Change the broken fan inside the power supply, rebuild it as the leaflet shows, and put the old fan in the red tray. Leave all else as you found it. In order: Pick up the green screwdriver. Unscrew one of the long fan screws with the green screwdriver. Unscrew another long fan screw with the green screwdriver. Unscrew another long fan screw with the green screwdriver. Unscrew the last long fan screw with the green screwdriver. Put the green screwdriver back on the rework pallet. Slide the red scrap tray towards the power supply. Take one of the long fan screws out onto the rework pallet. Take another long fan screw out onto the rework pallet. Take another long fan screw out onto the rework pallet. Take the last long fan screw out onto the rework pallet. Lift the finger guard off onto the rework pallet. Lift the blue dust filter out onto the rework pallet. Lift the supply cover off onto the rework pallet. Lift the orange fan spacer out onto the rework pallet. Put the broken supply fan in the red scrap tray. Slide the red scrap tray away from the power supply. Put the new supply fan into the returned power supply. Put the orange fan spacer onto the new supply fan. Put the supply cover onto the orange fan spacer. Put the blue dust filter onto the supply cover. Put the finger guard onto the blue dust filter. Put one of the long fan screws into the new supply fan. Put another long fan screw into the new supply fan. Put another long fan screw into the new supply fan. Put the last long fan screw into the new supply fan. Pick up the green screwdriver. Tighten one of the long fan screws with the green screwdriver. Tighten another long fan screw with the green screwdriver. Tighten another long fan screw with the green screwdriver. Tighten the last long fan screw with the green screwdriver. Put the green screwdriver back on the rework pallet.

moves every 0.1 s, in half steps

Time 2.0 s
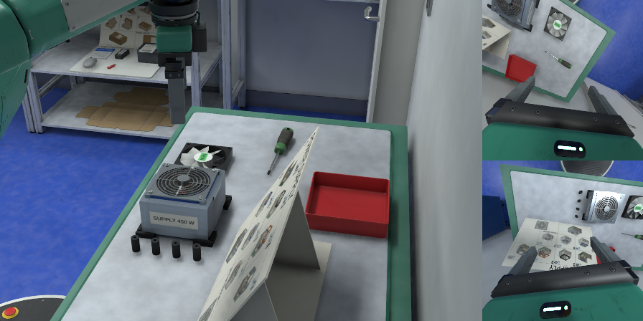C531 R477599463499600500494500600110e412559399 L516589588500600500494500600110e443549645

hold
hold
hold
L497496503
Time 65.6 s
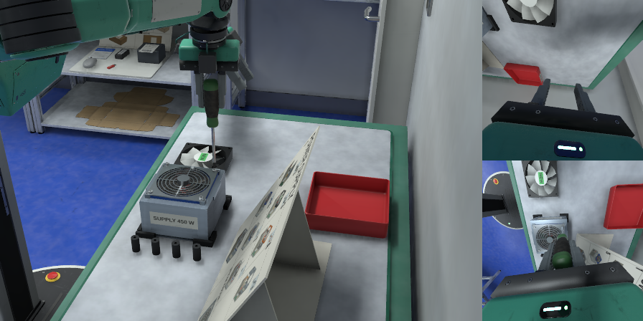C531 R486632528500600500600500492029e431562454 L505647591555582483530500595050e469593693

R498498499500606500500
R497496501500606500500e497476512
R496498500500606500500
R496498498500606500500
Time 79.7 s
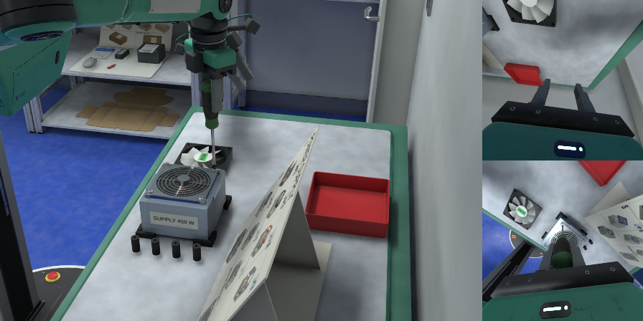C531 R486633528500600500567500425029e431556457 L505647591555582483530500595050e469593693

R498502499500392500500
R498502499500392500500e507528490
R498502499500390500500
R498502499500390500500
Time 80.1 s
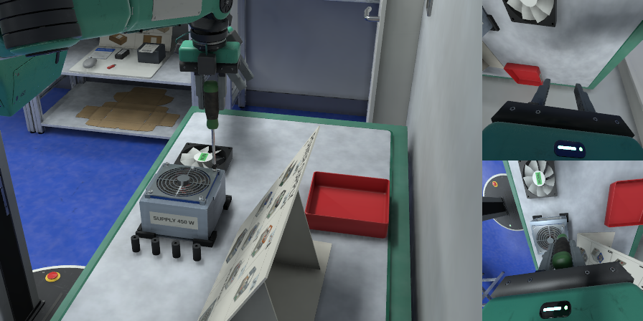C531 R486633528500600500600500498029e432562455 L505647591555582483530500595050e469593693

R498502499500392500500e506528492
R498502499500392500500
R498502499500392500500e503522493
R498502499500390500500
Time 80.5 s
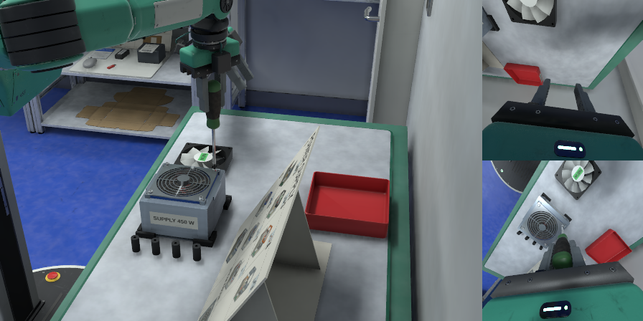C531 R486633528500600500570500571029e433566453 L505647591555582483530500595050e469593693

R498502499500390500500
R498502499500390500500e504522495
R498502499500400500500
R498502499500436500500
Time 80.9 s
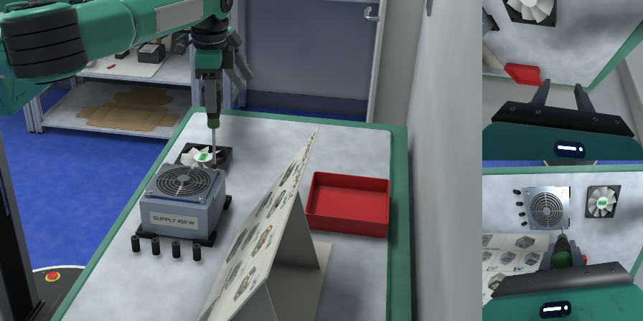C531 R486633528500600500497500600029e433570452 L505647591555582483530500595050e469593693

hold
hold
hold
R498496499
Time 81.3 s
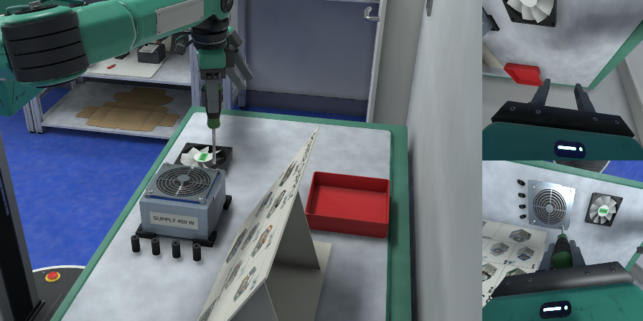C531 R486633528500600500488500599029e433571452 L505647591555582483530500595050e469593693

R498490499501506498500
R498488499501544498500
R496492498502586501500e498482505
R496498498502602501500e498480505
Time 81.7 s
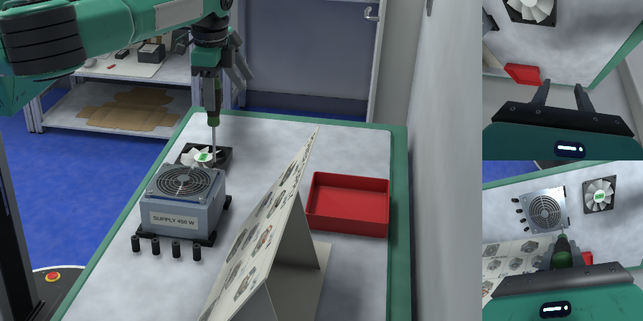C531 R487632528500600500521500598029e433568452 L505647591555582483530500595050e469593693

R496498498500606500500
R498498499500608500500
R498496499503608499500e497480507
R496498498503608499500
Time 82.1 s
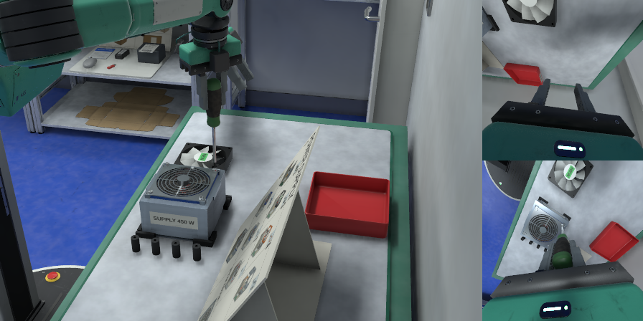C531 R487632528500600500591500542029e432564453 L505647591555582483530500595050e469593693

R496498498500606500500
R496498500500606500500e500478511
R496498500500608500500
R496496500502608501500
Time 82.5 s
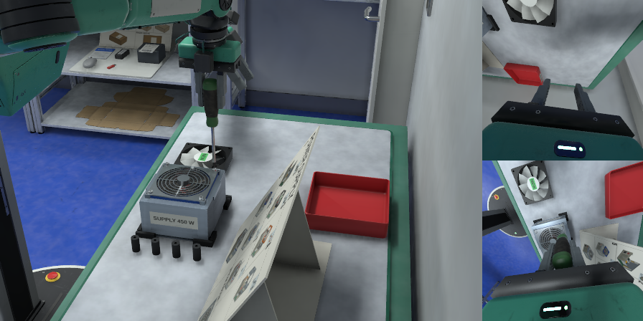C531 R486632528500600500593500462029e431559455 L505647591555582483530500595050e469593693

R496498498503606499500e495476511
R498498499501608498500
R496496500500608500500
R496496500500606500500e499474517
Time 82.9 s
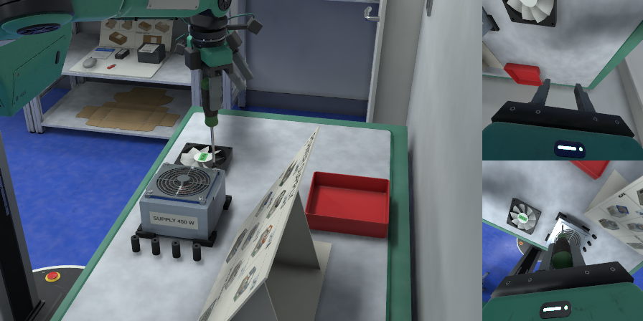C531 R486632528500600500536500407029e430554457 L505647591555582483530500595050e469593693

R497498501500606500500
R497498501502608501500
R497498501502608501500e495470522
R498498499500606500500
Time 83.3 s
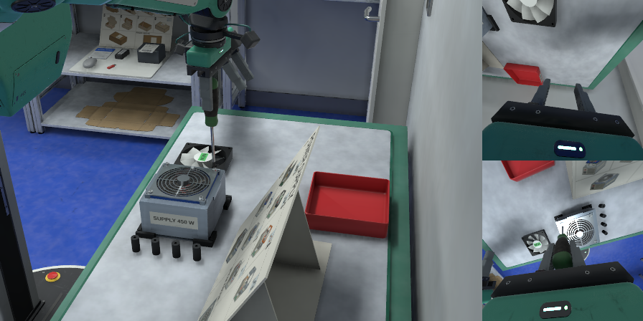C531 R486632528500600501465500406029e428547461 L505647591555582483530500595050e469593693

R497498501500606500500
R497498501500608500500
R498498499500606500500
R498498499500606500500e499478522
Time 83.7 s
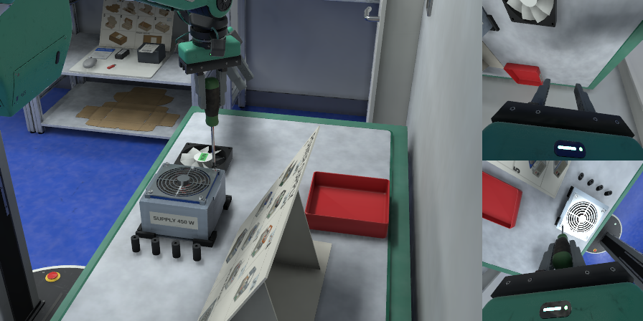C531 R486632528500600500404500471029e427540466 L505647591555582483530500595050e469594693

R498498499500600500500e501490512
R498504499500562500500
R498508499500512500500
R498506499500458500500
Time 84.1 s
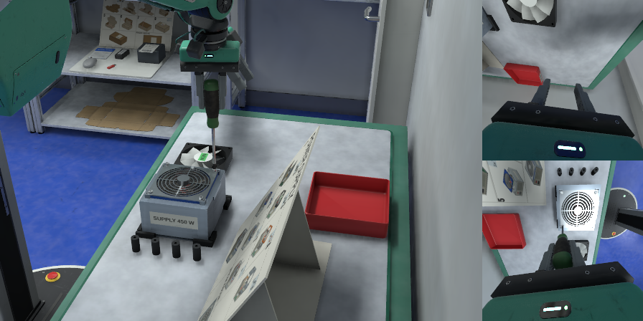C531 R486633528500600499400500502029e427538468 L505647591555582483530500595050e469593693

R496504498500414500500
R497504497502394501500
R497504497502392501500
R497504497500392500500e508536477
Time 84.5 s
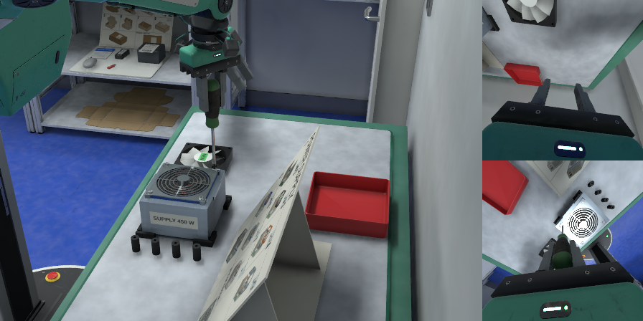C531 R486633528500600500427500431029e429546463 L505647591555582483530500595050e469593693

R496502498500390500500
R496502498500390500500
R496502498500392500500
R497502497500392500500e507532484
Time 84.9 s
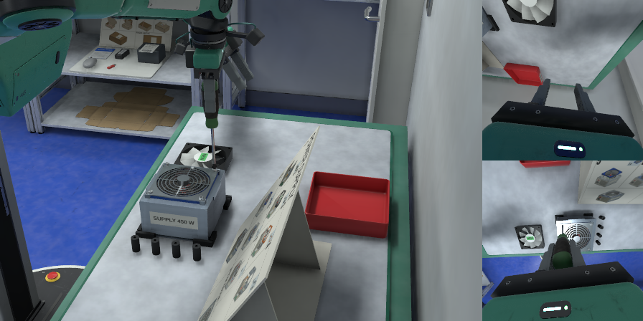C531 R486633528500600500500500400029e430553458 L505647591555582483530500595050e469594693

R497502497500392500500
R499502497500390500500
R499502497500390500500e509530491
R499502497500392500500
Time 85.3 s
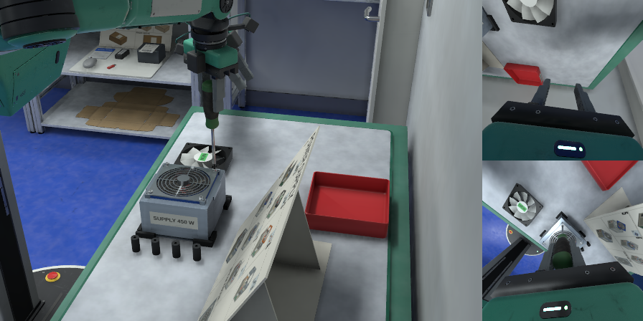C531 R486633528500600500574500433029e431558456 L505647591555582483530500595050e469593693

R498502499501390498500
R498502499501392498500e506526492
R498502499500392500500
R498502499500390500500
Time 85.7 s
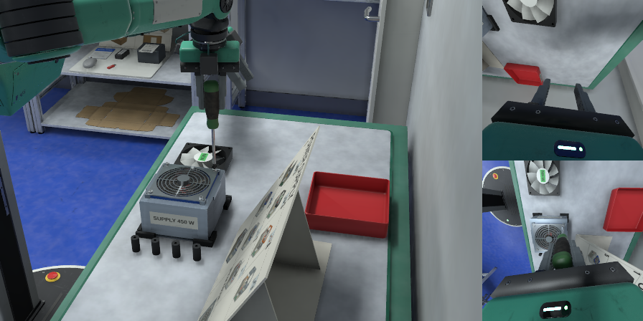C531 R486633528500600500600500508029e432563454 L505647591555582483530500595050e469593693

R498502499500390500500e505526494
R498502499500392500500
R498502499500392500500
R498502499500392500500e504522495
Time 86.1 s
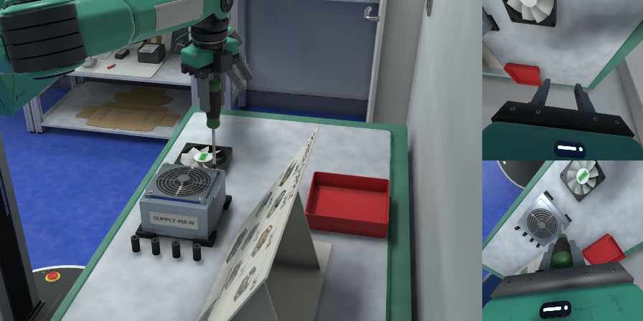C531 R486633528500600499570500572029e433568453 L505647591555582483530500595050e469593693

R498502499500392500500
R498502499500390500500
R498502499500398500500e503518497
R498502499500436500500
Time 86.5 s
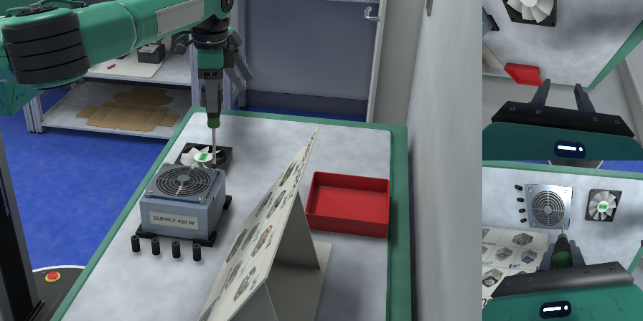C531 R487633528500600500497500600029e434571452 L505647591555582483530500595050e469593693

R498502499501478498500
hold
hold
R498496499500498500500
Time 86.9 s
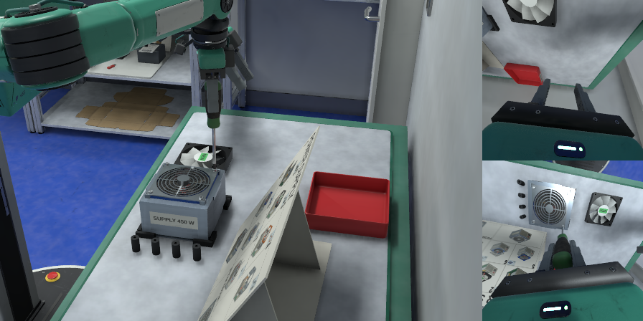C531 R486633528500600500488500599029e433572452 L505647591555582483530500595050e469593693

R498488499500506500500
R498488499501544498500
R496494498501586498500
R496498498502604501500e497482503
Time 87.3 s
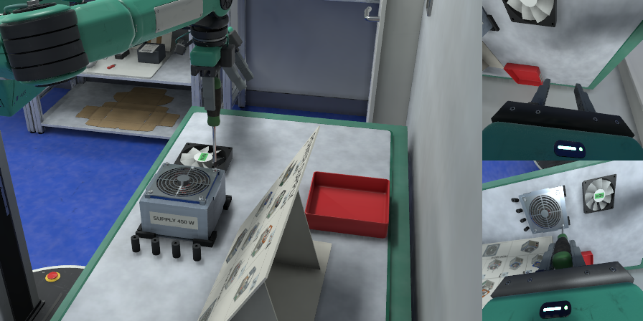C531 R486632528500600500531500595029e433570452 L505647591555582483530500595050e469593693

R496498498502606501500
R498496499500606500500
R496498498500606500500e498482505
R496498498503608499500
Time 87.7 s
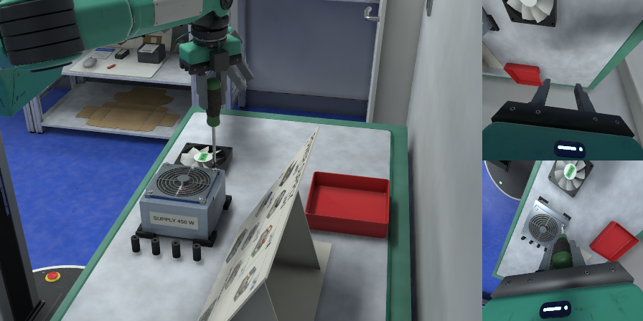C531 R487631528500600500591500542029e432565453 L505647591555582483530500595050e469593693

R496498500503608499500
R496496500500608500500e498476510
R496498498500606500500
R498498499502606501500
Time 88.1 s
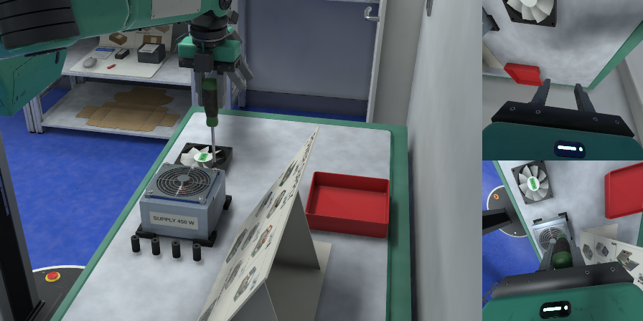C531 R486631528500600500593500463029e431561454 L505647591555582483530500595050e469593693

R497498501502608501500e498478510
R496498500500608500500
R496496500501608498500
R496498500500606500500e496476514
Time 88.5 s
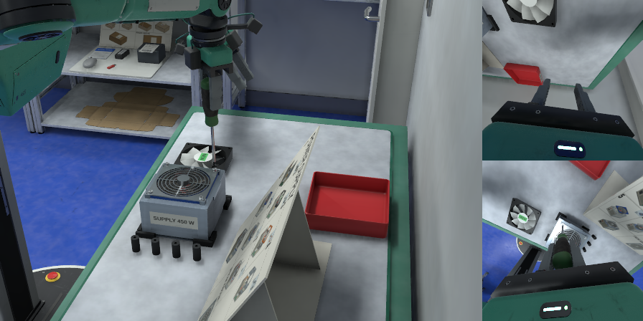C531 R486631528500600500545500411029e430556456 L505647591555582483530500595050e469593693

R497498501500606500500
R497498501500608500500
R497498501502608501500e496472518
R498498499500606500500
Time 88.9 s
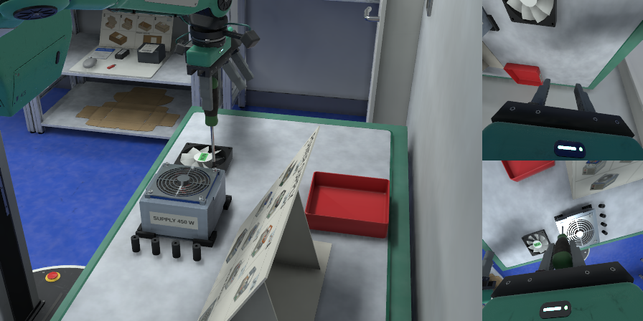C531 R486632528500600500455500410029e429549460 L505647591555582483530500595050e469593693

R498496499500606500500
R497498501501606498500
R498498499500606500500e497468527
R498498499502606501500
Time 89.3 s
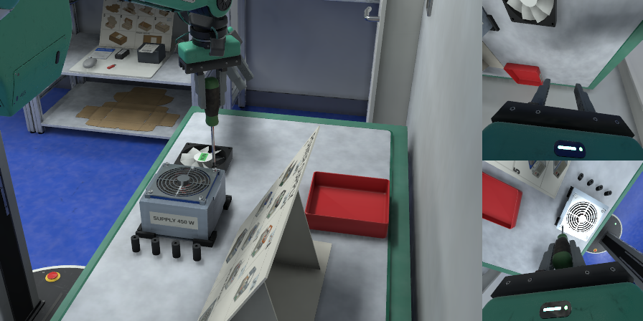C531 R486631528500600500404500471029e427542465 L505647591555582483530500595050e469593693

R499498502500598500500
R498504499500560500500
R498508499500512500500
R496506498500458500500
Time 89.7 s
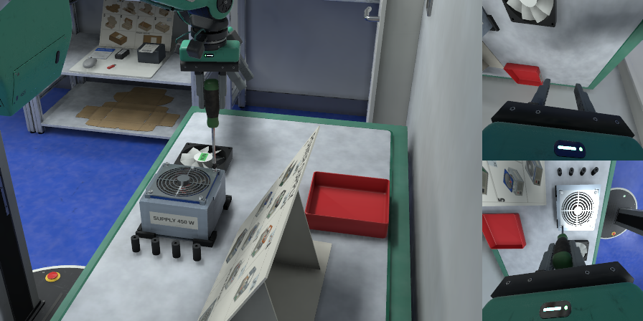C531 R486633528500600499400500501029e427538468 L505647591555582483530500595050e469593693

R496504498500414500500
R497502497500394500500
R497502497500392500500e510538474
R497502497500392500500
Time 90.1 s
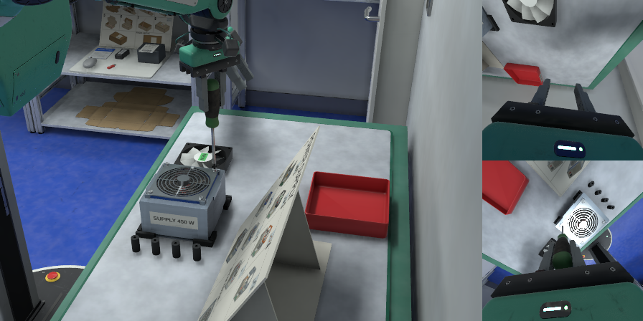C531 R486633528500600500427500431029e428545463 L505647591555582483530500595050e469593693

R497502497500390500500
R497502497500392500500e508534482
R497502497500390500500
R496502498500390500500
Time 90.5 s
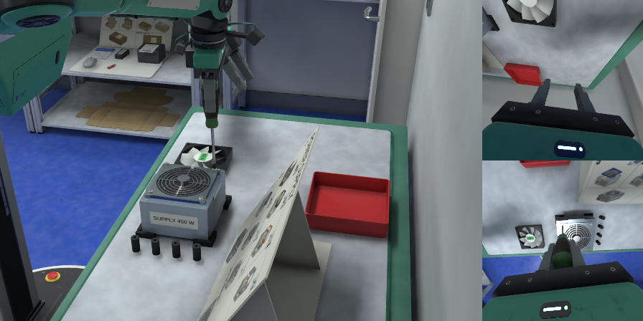C531 R486633528500600500501500400029e430552459 L505647591555582483530500595050e469593693

R498502499500390500500
R498502499500392500500e508530488
R497502497500392500500
R497502497501392498500
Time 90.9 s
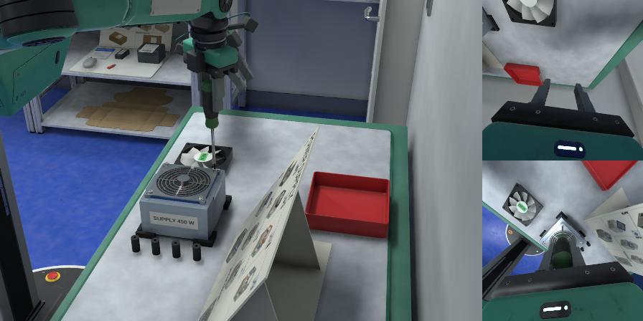C531 R486633528500600500574500432029e431558456 L505647591555582483530500595050e469593693

R499502497500390500500e507528490
R498502499500390500500
R498502499500390500500
R498502499500392500500e505526494
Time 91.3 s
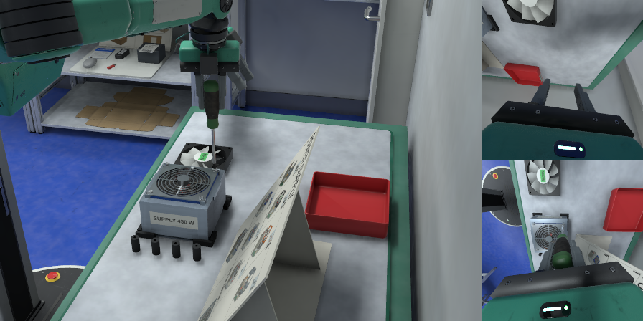C531 R486633528500600500600500508029e432563454 L505647591555582483530500595050e469593693

R498502499500390500500
R498502499500392500500
R498502499500390500500e506522496
R498502499500392500500
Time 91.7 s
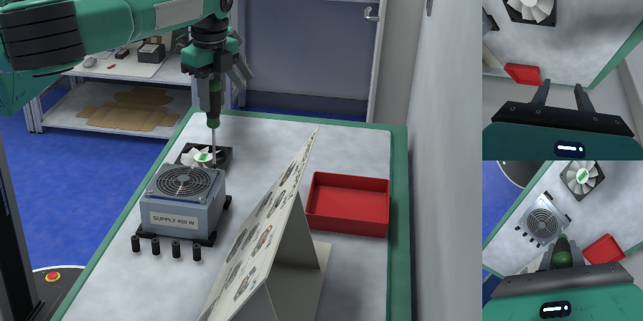C531 R486633528500600500562500578029e433567453 L505647591555582483530500595050e469593693

R498502499500390500500
R498502499500390500500e505520498
R498502499500400500500
R497502501500438500500
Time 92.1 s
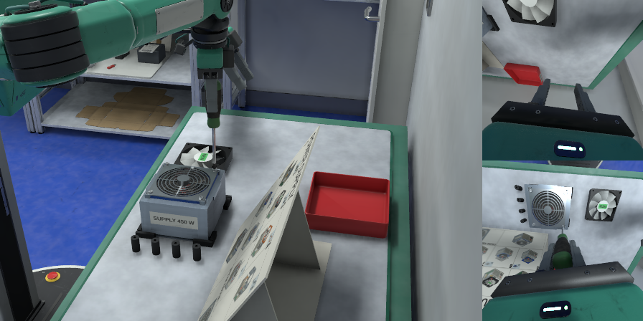C531 R486633528500600500492500600029e433571452 L505647591555582483530500595050e469593693

R498502499500476500500
hold
hold
R496492498
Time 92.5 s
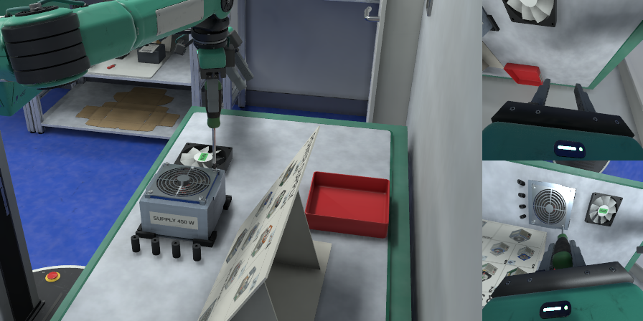C531 R487633528500600500488500599029e434571452 L505647591555582483530500595050e469593693

R496482498501504498500
R496484494500528500500
R494492489500558500500
R494496484500580500500e490488493
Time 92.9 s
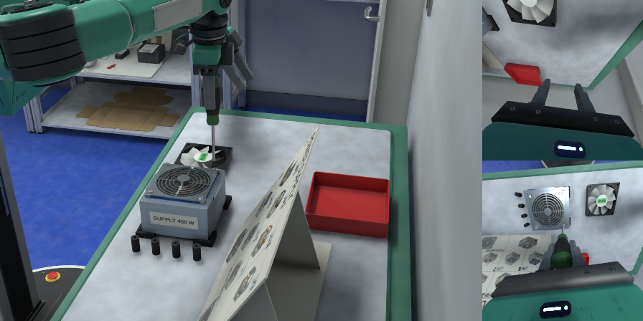C531 R486630526500600500519500598029e432570451 L505647591555582483530500595050e469593693

R495498482502592501500e488484492
R495498482503598499500e488486492
R493498481501598498500e488486492
R493498481500598500500e489486495
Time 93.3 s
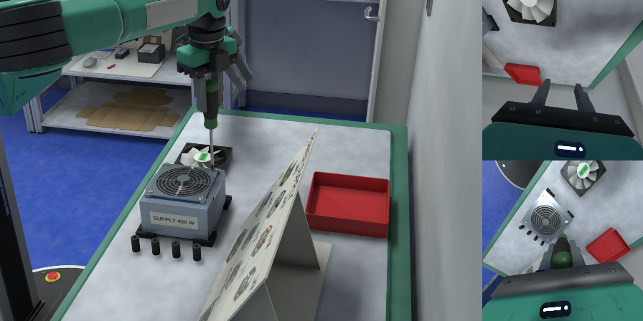C531 R485630522500600500580500560029e429566449 L505647591555582483530500595050e469593693

R493498481502598501500e489486495
R495498482502598501500e489486495
R493498481500600500500
R492498483500600500500
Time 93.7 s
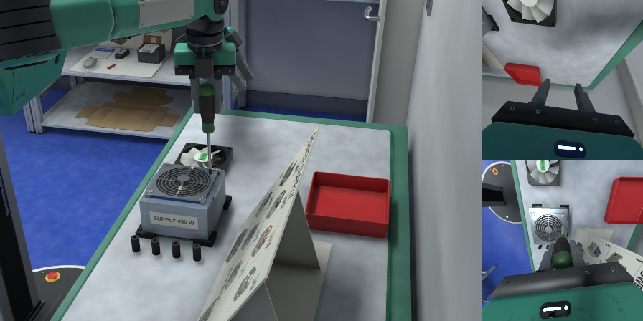C531 R484631519500600500600500498029e426563448 L505647591555582483530500595050e469593693

R494496484501598498500
R495498482500598500500e488482497
R493498481500598500500e487478499
R493496481500598500500e487482499
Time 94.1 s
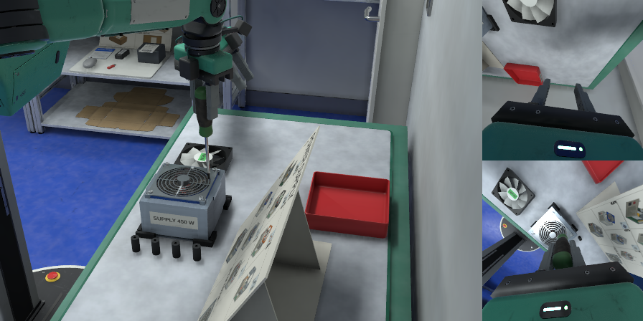C531 R483630515500600500564500423029e423558447 L505647591555582483530500595050e469593693

R493498481500598500500e489484500
R495498482503598499500e489482500
R495498482501598498500
R492498483500598500500
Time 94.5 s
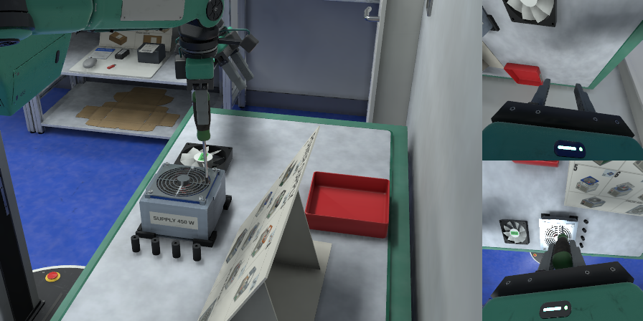C531 R483631511501600500494500400029e419554446 L505647591555582483530500595050e469593693

R492498483500598500500
R495498482502600501500e489478506
R495496482502598501500
R493496481500598500500
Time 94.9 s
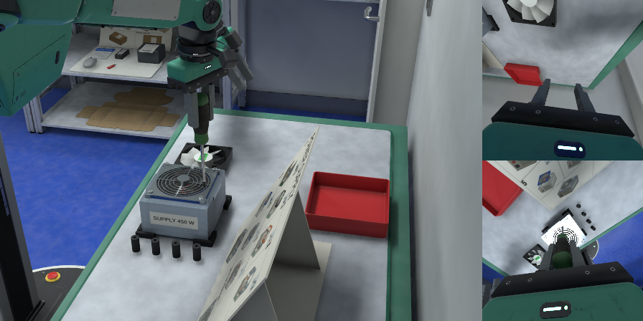C531 R482630507500600501427500431029e416550446 L505647591555582483530500595050e469593693

R492498483500598500500
R494498484500596500500
R494498484500592500500e495502496
R495498487500574500500
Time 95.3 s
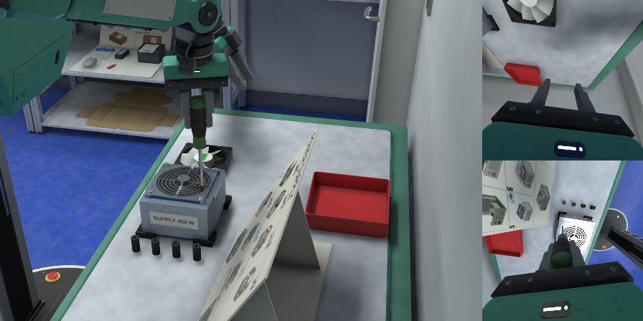C531 R481630503500600500400500495029e413547446 L505647591555582483530500595050e469593693

R496500489500552500500
R498496495500528500500
hold
R497498501
hold
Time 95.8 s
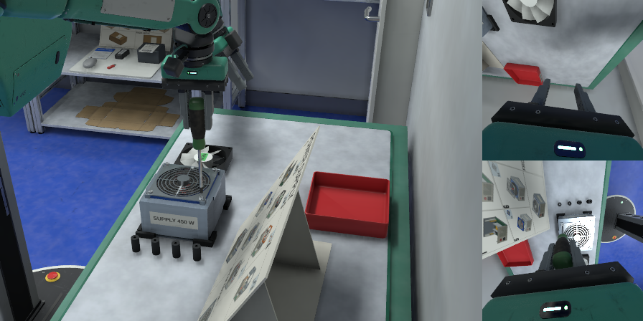C531 R481630502500600500401500513029e413546446 L505647591555582483530500595050e469593693

hold
hold
R495504502
R495510502
R497514501
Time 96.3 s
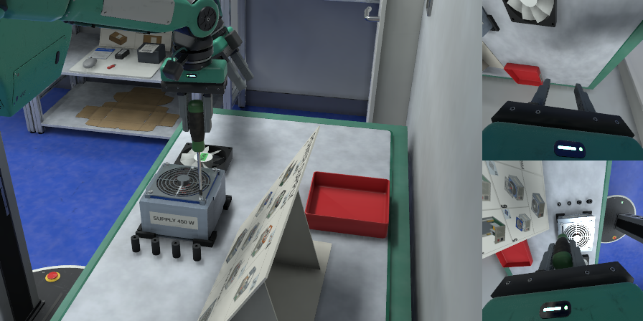C531 R480632503500600500401500513029e413547445 L505647591555582483530500595050e469594693

R497512501500494500500
R496508500500456500500
R496506498500414500500
R496506498500396500500
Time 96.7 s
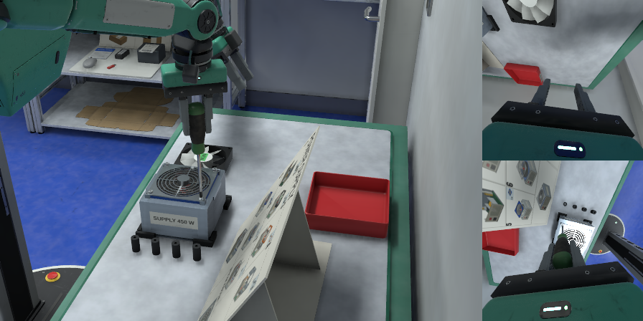C531 R480633503501600500402500480029e414550444 L505647591555582483530500595050e469593693

R497506497500392500500e505530485
R497504497500392500500
R498504499500392500500
R498506499500392500500e506524492
